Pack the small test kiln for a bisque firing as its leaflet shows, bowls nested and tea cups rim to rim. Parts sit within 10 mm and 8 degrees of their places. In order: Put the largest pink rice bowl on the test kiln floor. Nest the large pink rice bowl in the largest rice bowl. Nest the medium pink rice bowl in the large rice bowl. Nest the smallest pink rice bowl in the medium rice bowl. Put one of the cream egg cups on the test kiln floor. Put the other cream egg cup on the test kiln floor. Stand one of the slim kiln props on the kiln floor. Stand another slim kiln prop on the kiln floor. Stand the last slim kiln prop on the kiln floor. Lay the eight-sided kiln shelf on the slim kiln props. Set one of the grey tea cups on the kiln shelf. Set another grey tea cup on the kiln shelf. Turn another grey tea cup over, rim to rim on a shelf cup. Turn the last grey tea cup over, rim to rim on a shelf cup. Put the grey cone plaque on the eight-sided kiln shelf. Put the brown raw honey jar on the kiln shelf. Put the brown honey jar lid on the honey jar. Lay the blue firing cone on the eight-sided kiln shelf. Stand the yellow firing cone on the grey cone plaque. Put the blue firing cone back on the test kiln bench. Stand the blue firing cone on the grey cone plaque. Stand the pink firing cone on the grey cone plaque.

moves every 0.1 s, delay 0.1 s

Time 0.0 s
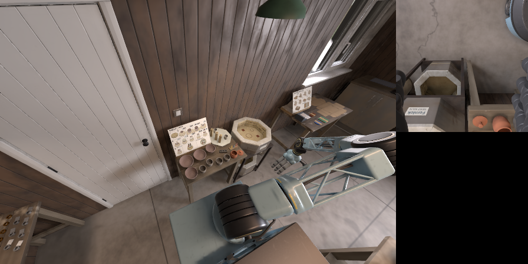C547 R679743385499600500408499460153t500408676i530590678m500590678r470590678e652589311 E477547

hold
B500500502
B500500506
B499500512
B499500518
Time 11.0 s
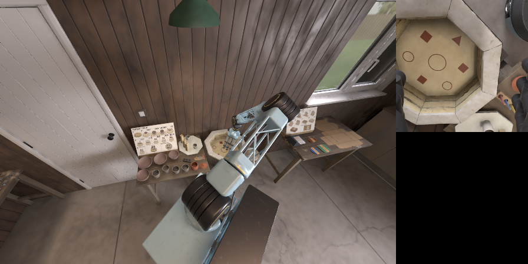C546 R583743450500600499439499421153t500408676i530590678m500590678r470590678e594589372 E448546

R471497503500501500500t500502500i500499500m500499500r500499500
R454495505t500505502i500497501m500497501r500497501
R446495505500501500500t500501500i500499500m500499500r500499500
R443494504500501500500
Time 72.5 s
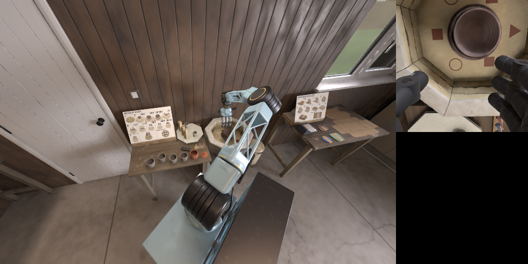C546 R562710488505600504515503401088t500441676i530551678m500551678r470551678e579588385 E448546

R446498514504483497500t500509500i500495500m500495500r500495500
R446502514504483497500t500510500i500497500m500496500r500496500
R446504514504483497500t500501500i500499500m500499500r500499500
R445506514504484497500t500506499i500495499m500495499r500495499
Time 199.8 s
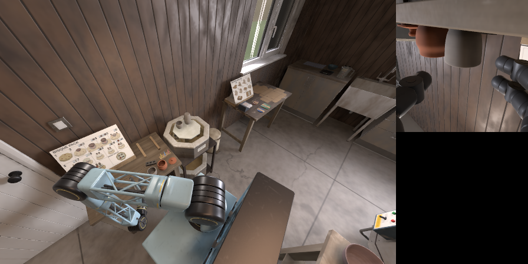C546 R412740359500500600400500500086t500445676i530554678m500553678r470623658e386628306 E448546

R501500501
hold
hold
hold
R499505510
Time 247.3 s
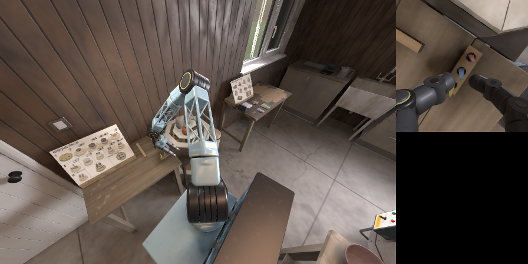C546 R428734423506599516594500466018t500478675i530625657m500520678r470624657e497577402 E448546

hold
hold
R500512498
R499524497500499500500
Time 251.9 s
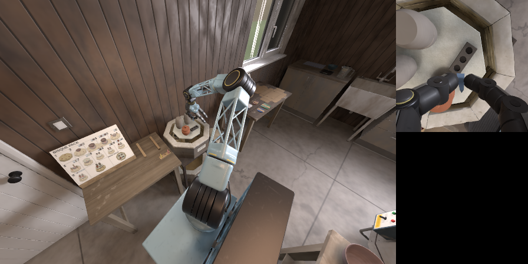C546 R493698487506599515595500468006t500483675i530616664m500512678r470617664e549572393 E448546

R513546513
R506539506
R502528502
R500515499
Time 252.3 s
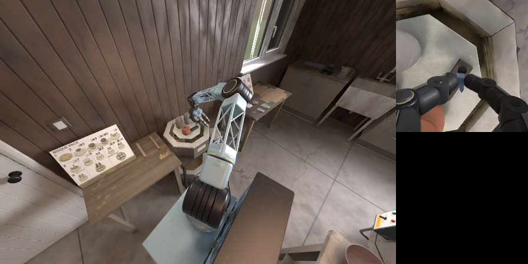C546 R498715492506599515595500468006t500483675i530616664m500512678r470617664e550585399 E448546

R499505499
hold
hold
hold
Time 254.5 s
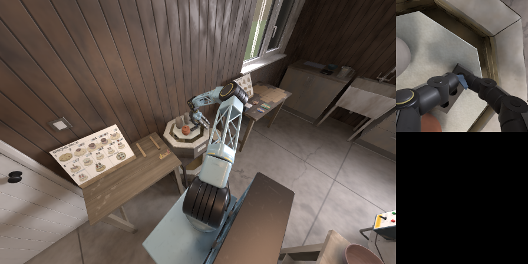C546 R499723492507599514594498466006t500483675i530616664m500512678r470617664e548591402 E448546

Rm500498499r500499501
hold
Rt500501501i500509493m500498501r500508493
Rt500503501m500497501
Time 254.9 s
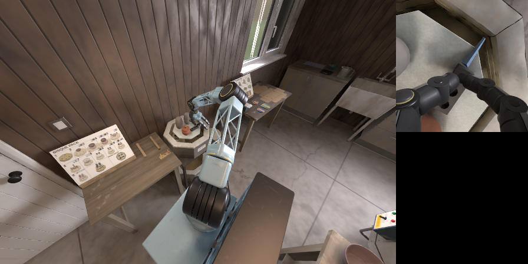C546 R499723492507599514594498466003t500484675i530616664m500510677r470616664e548592402 E448546

Rm500497501
Rt500499500m500505500
Rt500494500m500510500
Rt500492500m500511500
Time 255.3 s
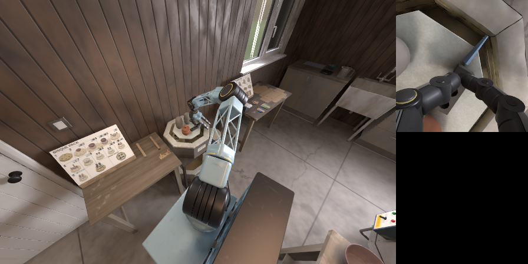C546 R499723492507599514594498466002t500485676i530624657m500510678r470624657e548592402 E448546

hold
hold
hold
R500498499
R500486499
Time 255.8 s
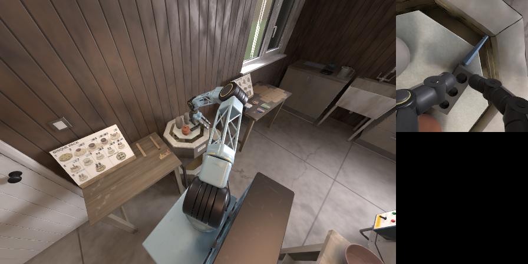C546 R499723492507599514594498466018t500478676i530624657m500519678r470624657e548592402 E448546

R498471498
R492457492500503500500
R483453483500506500500
R472460474500510500500
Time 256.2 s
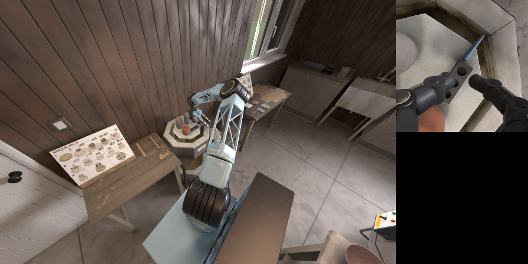C546 R498714491508599514593498465018t500478676i530624657m500520678r470624657e548585400 E448546

R464472466500513500500
R459485462500516500500
R458494460500516500500
R457503459499516500500
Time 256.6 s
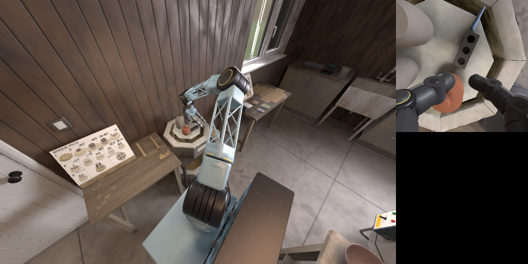C546 R485701479510599514586498449018t500478676i530624657m500520678r470624657e541570395 E448546

R457508459499516501500
R457512459500516501500
R458513459500516500500
R458515460500515500500
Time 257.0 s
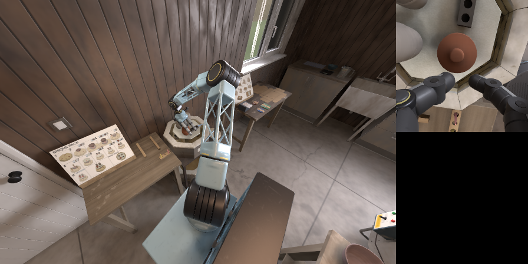C546 R468704462512599511572499430018t500478676i530624657m500520678r470624657e528564394 E448546

R458517460499515500500
R459519461499515500500
R459519461500516500500
R460520461500515500500e463507504
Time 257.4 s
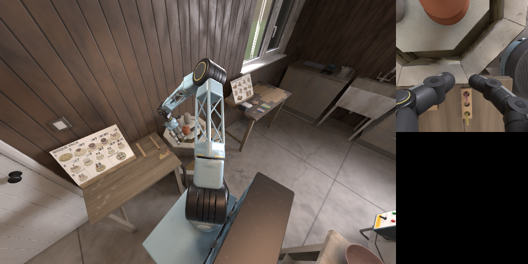C546 R451710446515599508555499416018t500478676i530624657m500520678r470624657e512563395 E448546

R460521461500515500500e464509504
R461523463500515501500
R461526463500514501500
R464530465500513500500
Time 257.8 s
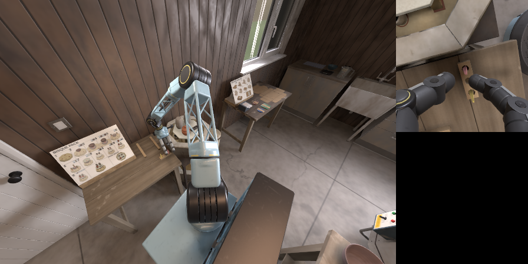C546 R434719430516599506535500406018t500478676i530624657m500520678r470624657e496566396 E448546

R468532469500512500500
R478530479500509500500
R488525488
R496514495
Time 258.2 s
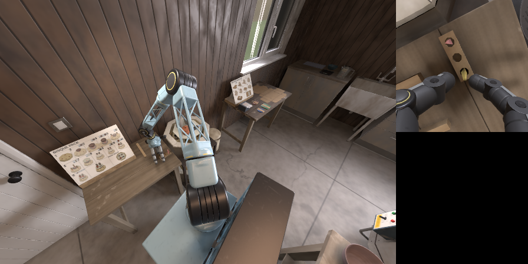C546 R422732417517598503519500402018t500478676i530624657m500520678r470624657e481574398 E448546

R499505498500500501500
hold
hold
R500493501500497500500
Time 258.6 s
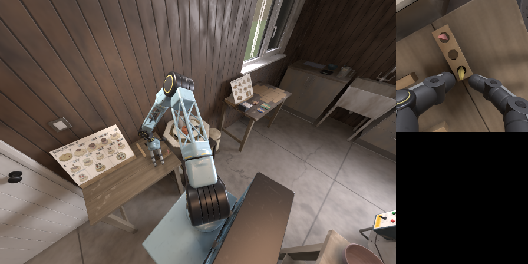C546 R421735416517599503518500402018t500478676i530624657m500520678r470624657e479576398 E448546

R500486501500492500500
R500485500500487500500
R500490500500484500500
R500495500500482499500
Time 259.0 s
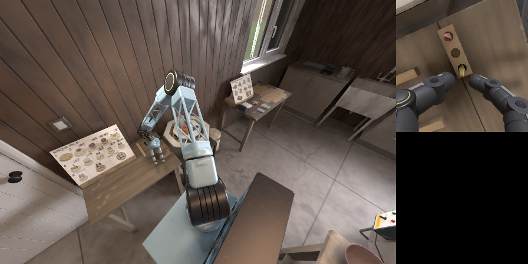C546 R421731417516599505528500404018t500478676i530624657m500520678r470624657e481573397 E448546

R500496501500481500500
R500497500500481500500
R501499500500481500500
R500500500500481500500
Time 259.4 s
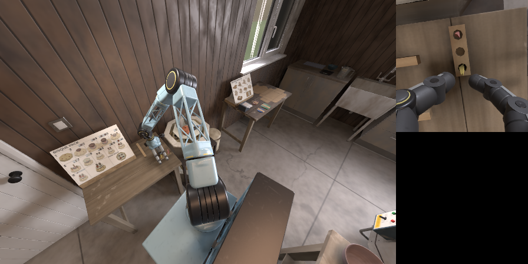C546 R421729417515599509552500414018t500478676i530624657m500520678r470624657e482572397 E448546

R500500501500481500500
R501500501500482500500
R501502500500482500500
R500503500501481500500
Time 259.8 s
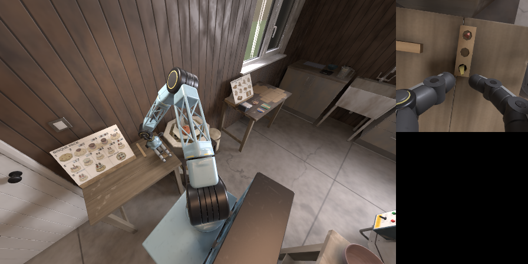C546 R421730417512599512573500431018t500478676i530624657m500520678r470624657e484571397 E448546

R500503500501481500500
R501505500500482500500e507504503
R501507500500483500500e508507505
R500510500500487500500e504508505
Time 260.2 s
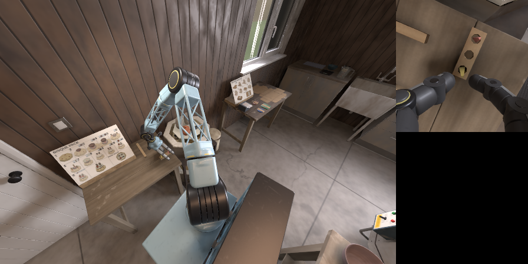C546 R421731417508598515588500453018t500478676i530624657m500520678r470624657e486572398 E448546

R499510500500491500500e501507504
R500508500e499505502
R501503500500498500500
hold
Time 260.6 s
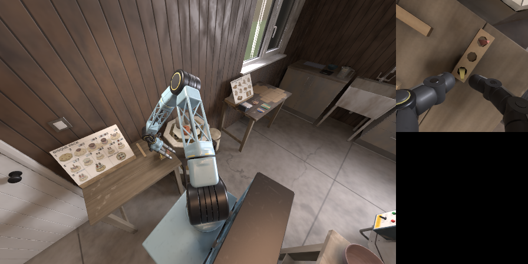C546 R421735417506598516594500466018t500478676i530624657m500520678r470624657e487575399 E448546

hold
R499513498
R499526497
R499530497
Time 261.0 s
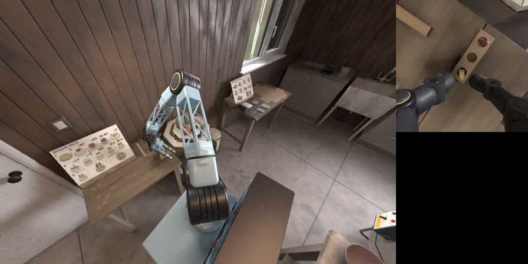C546 R421736417506598516594500467018t500478676i530624657m500520678r470624657e486575400 E448546

R500523499
R501512500
hold
R499500500
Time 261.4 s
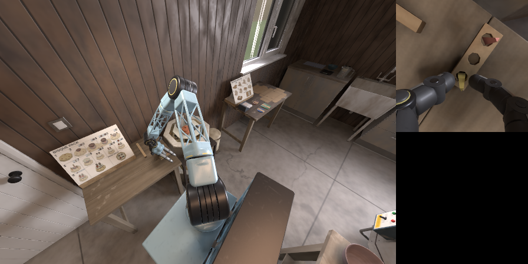C546 R421746416506599516594499467018t500478676i530624657m500520678r470624657e482582402 E448546

hold
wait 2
Rt500503500m500496500
Rt500505500m500494500
hold
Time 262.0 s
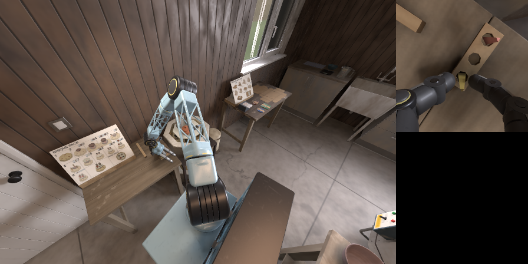C546 R421746416506598516594500467016t500479676i530624657m500518678r470624657e482582402 E448546

Rt500505500m500494500
Rt500505500m500494500
Rt500505500m500494500
Rt500502499i500499501m500496498r500499501
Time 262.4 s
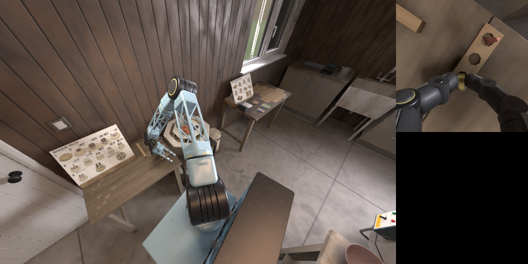C546 R421746416506598516594500467006t500484676i530624657m500513679r470624657e482582402 E448546

Rt500501499i500497502r500497503
Ri500496503r500496503
Ri500496503r500495504
R500495500i500495504m500497499r500495504
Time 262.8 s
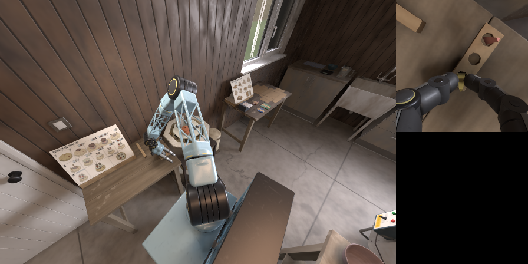C546 R421746416506598516594500467006t500483676i530621660m500512678r470621660e482582402 E448546

R500487500
R503475503
R508464507i500498502r500498502
R515456514
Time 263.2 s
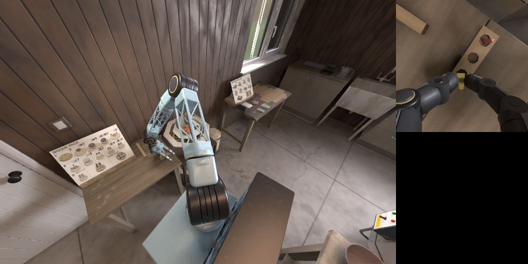C546 R421739417506598516594500467006t500483676i530617663m500512678r470617663e484579401 E448546

R522455520
R528458527e541474492
R531463531
R534467533
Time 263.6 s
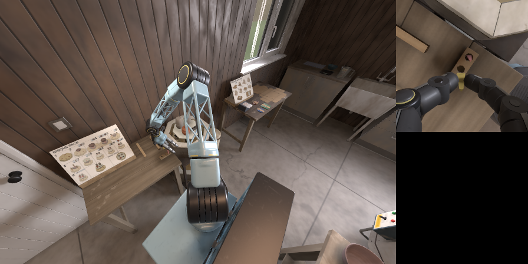C546 R431721426506598516594500467006t500483676i530616664m500512678r470616664e497566396 E448546

R536470534
R537472535
R538474537
R538476537500499500500
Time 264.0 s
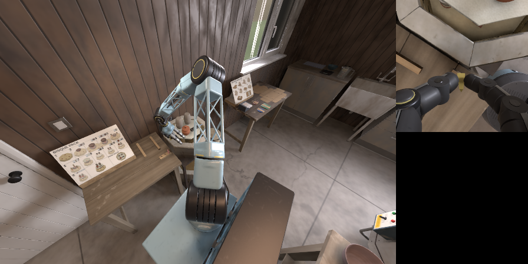C546 R445709440506599516594500467006t500483676i530616664m500512678r470616664e513559393 E448546

R538477537
R539479537
R540481538
R540484539
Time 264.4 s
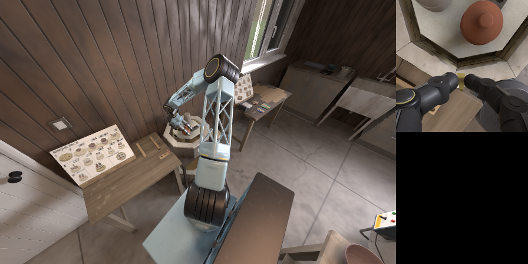C546 R459701453505599516595500468006t500483676i530616664m500512678r470616664e526558391 E448546

R541487539
R541492539
R541498539
R539509538501499499500
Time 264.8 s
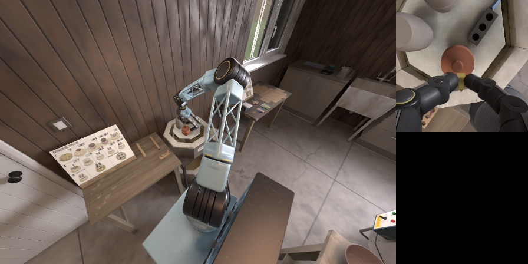C546 R477696471505599516595500468006t500483676i530616664m500512678r470616664e538561390 E448546

R536522535
R529534528
R520542519
R511542510
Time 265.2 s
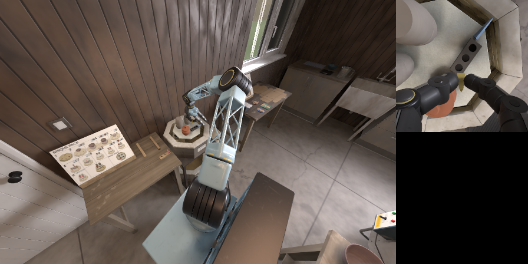C546 R491705484505599516595500469006t500483676i530616664m500512678r470616664e544572395 E448546

R503534504
R500521501
R499509500
R500502499500500500500
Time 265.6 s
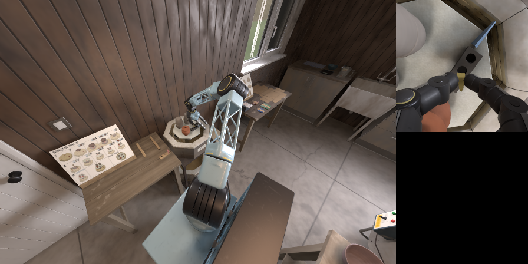C546 R493717486506599516595500469006t500483676i530616664m500512678r470616664e544581399 E448546

R500500499
hold
R500502501
R502504504
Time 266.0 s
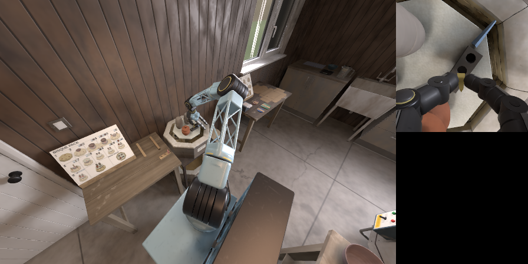C546 R493718486506599516595500469006t500483676i530616664m500512678r470616664e544581399 E448546

R503506504
R502505502
R501503500
hold
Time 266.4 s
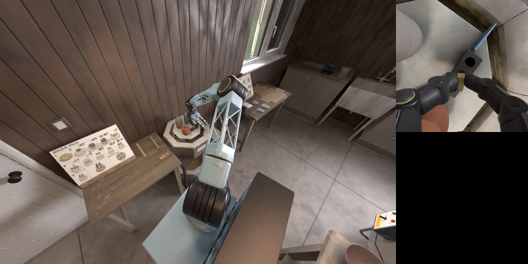C546 R494720487506599516595500469006t500483676i530616664m500512678r470616664e544583400 E448546

hold
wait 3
R500501499
R499501499
R499502499
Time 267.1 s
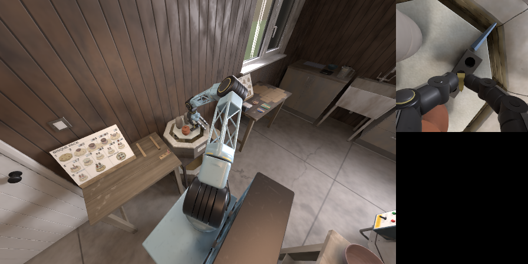C546 R494720487506599516595500469006t500483676i530616664m500512678r470616664e544583400 E448546

R499503500
R500506500
R500507500
R500506499
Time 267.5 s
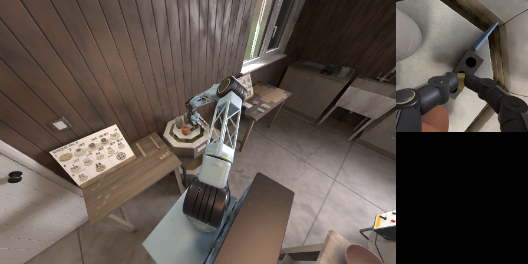C546 R494722487506599516595500469006t500483676i530616664m500512678r470616664e544584401 E448546

R500504499
hold
R500501500
hold
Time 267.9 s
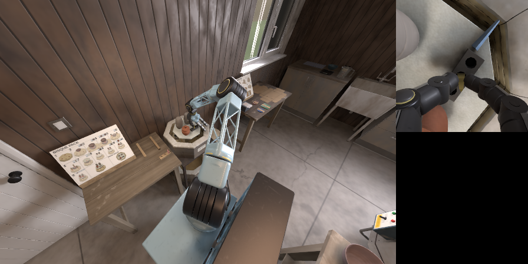C546 R494724487506599516595500469006t500483676i530616664m500512678r470616664e544585401 E448546

hold
Rm500499500
Rt500499500m500499500
Rm500501500
Rt500499500
Rt500499500m500502500
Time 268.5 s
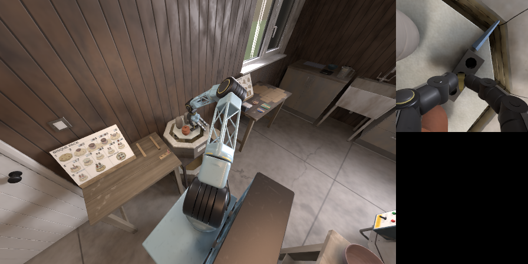C546 R494724487506599516595500469008t500483676i530616664m500513679r470616664e544585401 E448546

Rt500498500
Rt500495500i500501500m500505500r500501500
Ri500504496m500506500r500504497
Rt500497500i500506495r500506495
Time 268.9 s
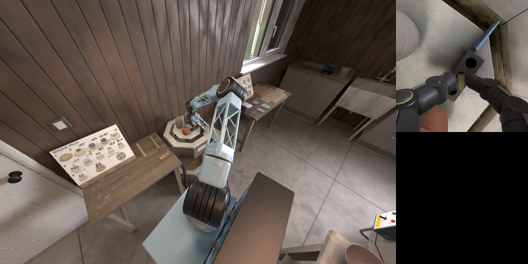C546 R494724487506599516595500469013t500480676i530617664m500516679r470617664e544585401 E448546

Rt500499500r500506495
Ri500509492r500505496
Ri500505496
R500492500i500504496r500501499
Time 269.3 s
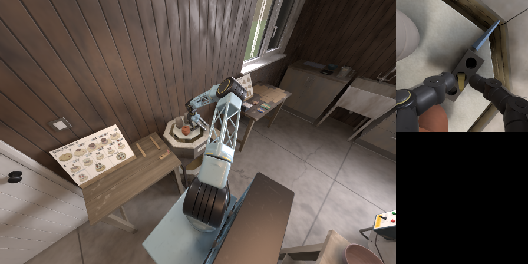C546 R494724487506599516595500469019t500478676i530622660m500520679r470624658e544585401 E448546

R500479500
R503466503498502501500
R508460506496506502500r500502498
R513465512493510503500
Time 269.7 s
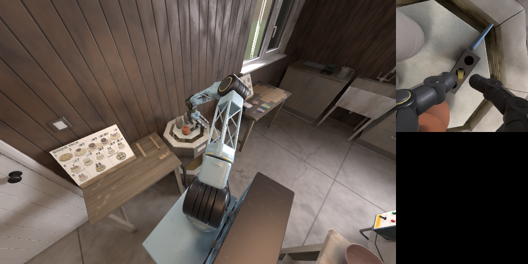C546 R495714488505599515594500467019t500478676i530624657m500520679r470623659e545582400 E448546

R517479516490513504500
R520496518489514505500r500503497
R521507519489515506500
R521514517489515507500
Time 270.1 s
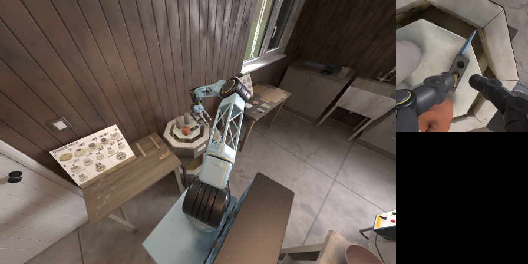C546 R501707494501600501587500450019t500478676i530625657m500520679r470623659e548585400 E448546

R520517517490515507500
R520519517491515507500
R519519517492516508500
R518520514492516509500
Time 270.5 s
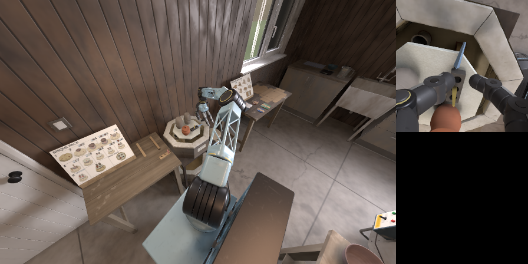C546 R509714501489599488574500433019t500478676i530625657m500520679r470622659e548603405 E448546

R516521512492515509500
R512520509494512508500
R507517506496510506500
R504510503498506503500
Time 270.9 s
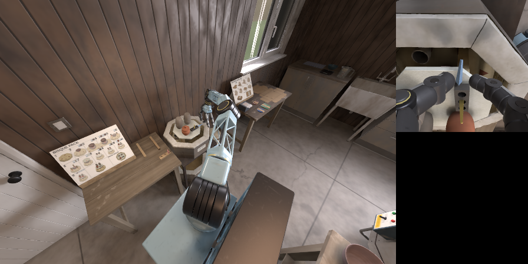C546 R514722505474595481559500419019t500478676i530625657m500520679r470622659e547621408 E448546

R502505501499503501500
R500501500
R500500499500500500500
hold
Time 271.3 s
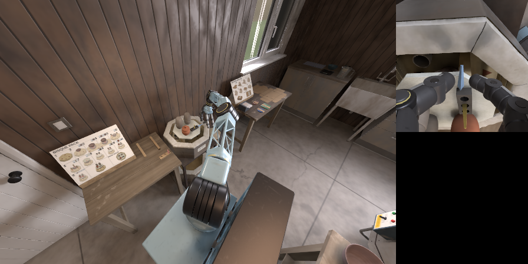C546 R515724506472594481556500417019t500478676i530625657m500520679r470622659e546626408 E448546

R497504498
R492511496
R490517494
R491520495
